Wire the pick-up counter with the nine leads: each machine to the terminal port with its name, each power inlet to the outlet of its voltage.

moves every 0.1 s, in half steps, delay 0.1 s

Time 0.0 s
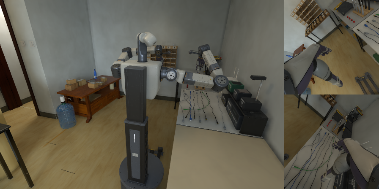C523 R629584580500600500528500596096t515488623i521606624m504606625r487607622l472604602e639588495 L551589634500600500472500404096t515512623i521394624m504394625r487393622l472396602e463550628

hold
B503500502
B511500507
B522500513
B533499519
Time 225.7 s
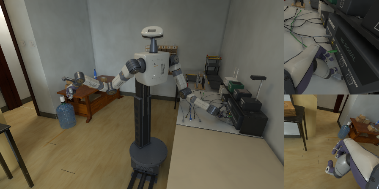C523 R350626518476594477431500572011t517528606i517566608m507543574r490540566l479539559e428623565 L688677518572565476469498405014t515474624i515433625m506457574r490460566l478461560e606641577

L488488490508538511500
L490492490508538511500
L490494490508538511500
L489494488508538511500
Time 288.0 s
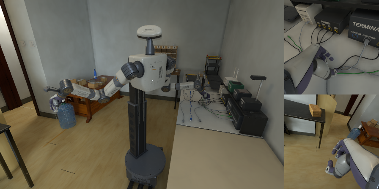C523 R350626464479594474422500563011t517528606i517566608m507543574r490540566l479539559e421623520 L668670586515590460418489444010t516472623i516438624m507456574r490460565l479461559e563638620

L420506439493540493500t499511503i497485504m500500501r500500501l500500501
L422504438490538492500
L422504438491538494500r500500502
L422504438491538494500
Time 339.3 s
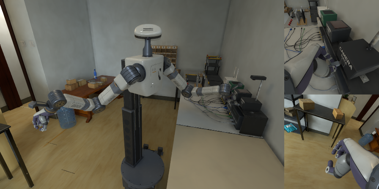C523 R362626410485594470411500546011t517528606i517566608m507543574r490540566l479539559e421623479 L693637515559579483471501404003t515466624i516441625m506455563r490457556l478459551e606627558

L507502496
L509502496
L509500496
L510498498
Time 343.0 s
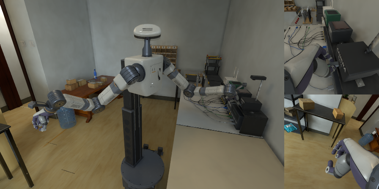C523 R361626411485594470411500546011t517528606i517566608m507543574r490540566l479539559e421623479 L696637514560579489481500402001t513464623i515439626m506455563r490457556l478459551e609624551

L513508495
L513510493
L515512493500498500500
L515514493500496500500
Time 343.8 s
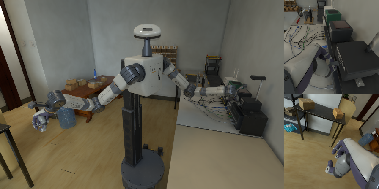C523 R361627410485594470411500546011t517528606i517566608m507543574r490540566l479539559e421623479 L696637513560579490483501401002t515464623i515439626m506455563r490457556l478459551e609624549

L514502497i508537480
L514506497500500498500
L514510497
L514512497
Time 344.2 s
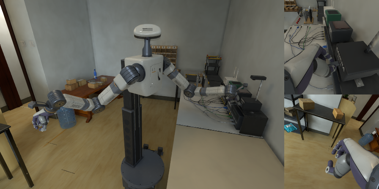C523 R361626411485594470411500546011t517528606i517566608m507543574r490540566l479539559e421623479 L697637513560579490483501401002t515464623i515439626m506455563r490457556l478459551e609623549

L514508497
L514504497
L514500497
L514498497
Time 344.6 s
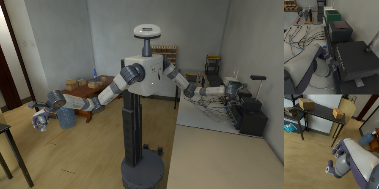C523 R361626411485594470411500546011t517528606i517566608m507543574r490540566l479539559e421623479 L697637513560579491483501401002t516464623i515439626m506455563r490457556l478459551e609624549

L514502497
L514506497
hold
hold
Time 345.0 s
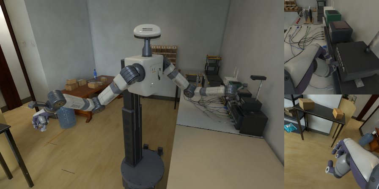C523 R361626411485594470411500546011t517528606i517566608m507543574r490540566l479539559e421623479 L697637513560579490483501401002t516464623i515439626m506455563r490457556l478459551e609623549

hold
L510504498500506500500
L504504501500512500500
L501504504498516500500
L499502504498514500500
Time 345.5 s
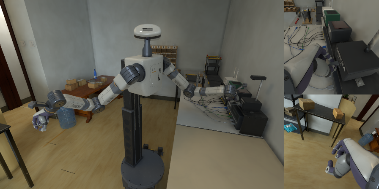C523 R361626410485594470411500546011t517528606i517566608m507543574r490540566l479539559e421623479 L696637513560579488480501402002t517464623i515439626m506455563r490457556l478459551e608624551

L498502502500508500500
Lt498470485
Lt497472486i506532483
Lt497474488i506530485
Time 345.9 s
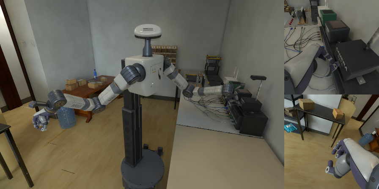C523 R362626411485594470411500546011t517528606i517566608m507543574r490540566l479539559e421623479 L696637514559579484473500404000t522461623i516443625m506455562r490457556l478459551e607626555

Lt497477489i506528486
L500500500500500500500t497478490i505527487
hold
hold
hold
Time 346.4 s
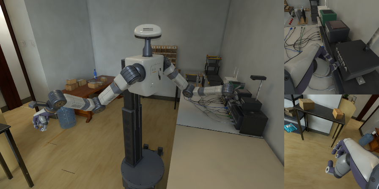C523 R362626410485594470411500546011t517528606i517566608m507543574r490540566l479539559e421623479 L696637514559579483473500404000t521461623i516442625m506455562r490457556l478459551e607626555

L500500500500500500500
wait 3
Lt498484493i504519492
Lt499495498i501506498
Lt500501500i499499500
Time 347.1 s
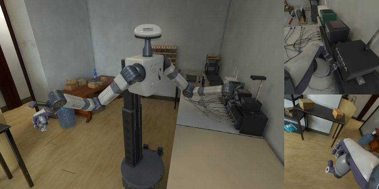C523 R362626410485594470411500546011t517528606i517566608m507543574r490540566l479539559e421623479 L696637514559579483473499404000t521462623i517442625m506455562r490457556l478459551e607626555

Lt501504501i496493501
Lt501507501i497491501m500500501
Lt497511501i497486501m500500502r500501502l500501504
Lt496509501i498485501m500501507r500502506l500501503
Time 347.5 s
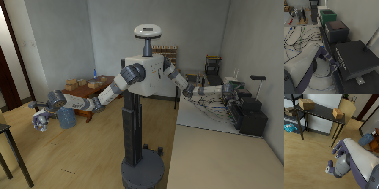C523 R362626410485594470411500546011t517528606i517566608m507543574r490540566l479539559e421623479 L696636514559579483473500404001t521464623i516442625m506455563r490457556l478459551e607626555

Lt495506501i499493500m500501505r500501504l501502506
Li501500500m500502505r500501506l501501504
Lm500501504r500501505l501501504
Lt499501500i500503500r500502503l500500502
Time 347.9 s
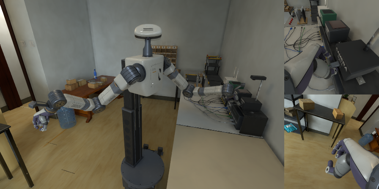C523 R362626410485594470411500546011t517528606i517566608m507543574r490540566l479539559e421623479 L696637514559579483473500404015t516473624i515429626m506457569r490459562l479461557e607626555

Lr500500502l500500502
Lm500500502r500500501l500500501
Lm500499502
hold
L496494499m500499501
L492488500502500500500
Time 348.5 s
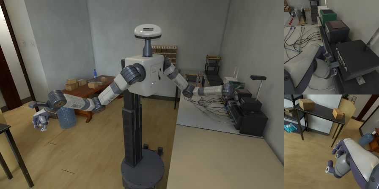C523 R362626410485594470411500546011t517528606i517566608m507543574r490540566l479539559e421623479 L696637514559579483473500404015t515474625i515432626m506457573r490460566l479461560e607626555

L480478504
L470472512
L460478533500492500500
L454492554500482500500
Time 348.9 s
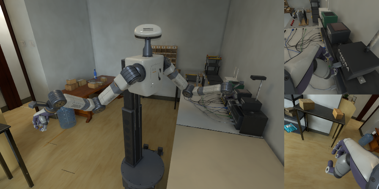C523 R362626410485594470411500546011t517528606i517566608m507543574r490540566l479539559e421623479 L692632515559579484474501404015t515474625i515432626m507457574r490460566l479461560e606627558

L458512576500472500500
L466526591500464500500
L470532600500460500500e463530520
L470532600500458500500m500500501e451538498
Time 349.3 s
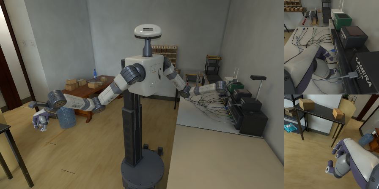C523 R362626410485594470411500546011t517528606i517566608m507543574r490540566l479539559e421623479 L684634529561579494490500400015t515474625i515432626m507457574r490460566l479461560e602631563

L468534601500458500500e443542481
L467532599500458500500e443536473
L468532601502458500500e446532466
L470532600502458502500e454524466
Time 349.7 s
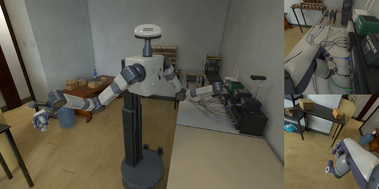C523 R362626410485594470411500546011t517528606i517566608m507543574r490540566l479539559e421623479 L677641551561579512520499402015t515474625i515432626m507457574r490460566l479461560e591639561

L470536600502458502500e469516486
L470534600500458500500
L470532600500458500500e487506505
L470532602500460500500e489504498
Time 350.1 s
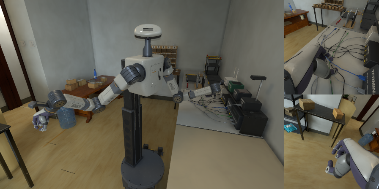C523 R362626410485594470411500546011t517528606i517566608m507543574r490540566l479539559e421623479 L670648575553579531550500413015t515474625i515432626m507457574r490460566l479461560e584642559

L470534600500460500500
L471532600502460500500
L472530602502458500500e511496502
L472530602500458500500e515494495
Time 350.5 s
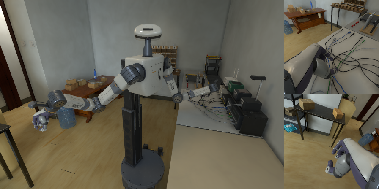C523 R362626410485594470411500546011t517528606i517566608m507543574r490540566l479539559e421623479 L664654593544579543570500429015t515474625i515432626m507457574r490460566l479461560e583643560

L471532598500460500500e523490491
L471530600500460500500e531484494
L472532602500460500500e543476489
L472532604500460500500e554468493
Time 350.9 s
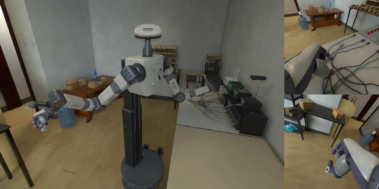C523 R362626410485594470411500546011t517528606i517566608m507543574r490540566l479539559e421623479 L657660615530579554588500452015t515474625i515432626m507457574r490460566l479461560e587641559

L472534602500460500500e556466515
L473532599500460500500
L472530602502460500500
L473528597500462500500
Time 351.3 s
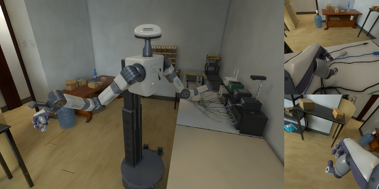C523 R362626410485594471411500546011t517528606i517566608m507543574r490540566l479539559e421623479 L651667636513579560598500479015t515474625i515432626m507457574r490460566l479461560e598634562

L480522580500468500500
L487516554500478500500
L493508526500490500500
hold
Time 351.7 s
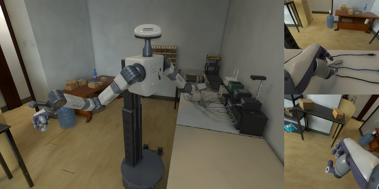C523 R362626411485594470411500546011t517528606i517566608m507543574r490540566l479539559e421623479 L646673653499579562600500502015t515474625i515432626m507457574r490460566l479461560e606625578

hold
hold
L498502502t500498500i500502500
L491510508t500495499i501505499
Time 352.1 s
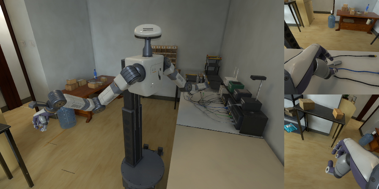C523 R362626410485594470411500546011t517528606i517566608m507543574r490540566l479539559e421623479 L645672653499579562600500502015t515474625i515432626m507457574r490460566l479461560e605625578

L482522514500502500500t501485496i502515496m500500498r500500498l500500498
L475532517t500499500i500501500m500499500r500500501l501500500
L470538521500504500500t500504501i499496501r500500501
L478534515l500500501
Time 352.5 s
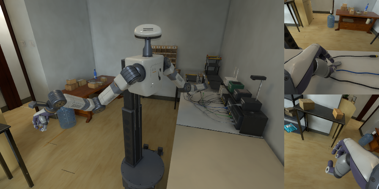C523 R362626410485594470411500546011t517528606i517566608m507543574r490540566l479539559e421623479 L642676656499579562600500501001t516465622i516442624m507457573r490460565l479461559e603627579

L489528508
L498520502
L500514500
hold
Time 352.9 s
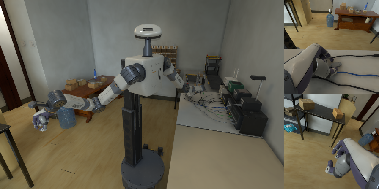C523 R362626410485594470411500546011t517528606i517566608m507543574r490540566l479539559e421623479 L640682658500579562600500500012t515472624i515435625m507456574r490460566l478461560e601628581

hold
L500500500
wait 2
Lt500494500i501504500
hold
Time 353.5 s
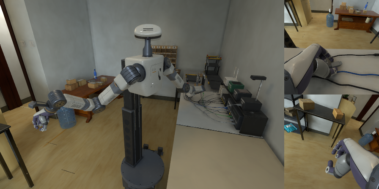C523 R362626410485594470411500546011t517528606i517566608m507543574r490540566l479539559e421623479 L640683658500579562600500500012t515472624i515435625m507456574r490460566l478461560e601628581

Li500504500
Lt500495500i500504500
Lt501491497i501510497m500501499r500500499l501500499
Lt502480492i503520492m500500497r500500497l501500497
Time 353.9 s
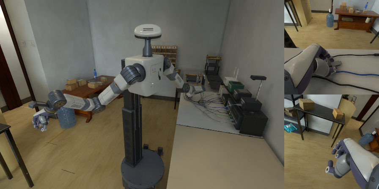C523 R362626410485594470411500546011t517528606i517566608m507543574r490540566l479539559e421623479 L640683658500579562600500500005t515467625i515438626m507456574r490460566l478461560e601628581

Lt503472487i505528487
Li505526488m500500497r500500497l501500497
L500498500t503472488i505527487m500500497r500500497l501500497
L500496500m500500497r500500497
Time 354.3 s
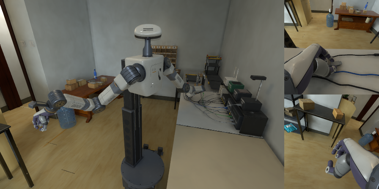C523 R362626410485594470411500546011t517528606i517566608m507543574r490540566l479539559e421623479 L640683658500579562600500500002t515465624i516440625m507456571r490460563l479461557e601628581

L500488500m500500497r500500497l500500498
L500480500m500500497r500500497l500500498
L500474500
L498472500m500500497r500499498l500499498
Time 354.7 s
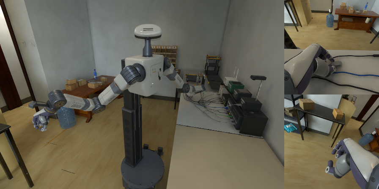C523 R362626410485594470411500546011t517528606i517566608m507543574r490540566l479539559e421623479 L640680658500579562600500500002t515465624i517440625m507456567r491460559l479461553e601629580

L498476500
Lm500500497
L500496500m500499498r499499499l500499499
hold
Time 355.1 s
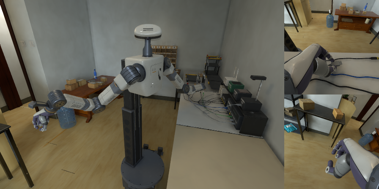C523 R362626410485594470411500546011t517528606i517566608m507543574r490540566l479539559e421623479 L639676658500579562600500500002t515465624i517440625m507456564r491459557l479460552e600629579

hold
L509488494500506500500t504472488r500499499l500499500
L516474487500516500500
L525458474500526500500
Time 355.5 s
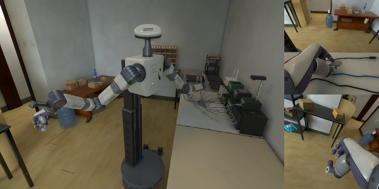C523 R362626411485594470411500546011t517528606i517566608m507543574r490540566l479539559e421623479 L641675657502579562600500497003t515465624i517440625m507455563r490458556l478459551e600630579

L532446467500532500500
L537440460500536500500
L536442456500538500500
L533448452500540500500
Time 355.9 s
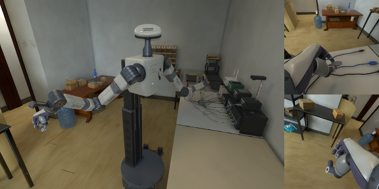C523 R362626410484594470411500546011t517528606i517566608m507543574r490540566l479539559e421623479 L649662649518579559596500471003t515465624i517440625m507455563r490458556l478458551e595635569

L530452447500540500500
L528456445500538500500
L527456443500538500500
L529454443500538500500
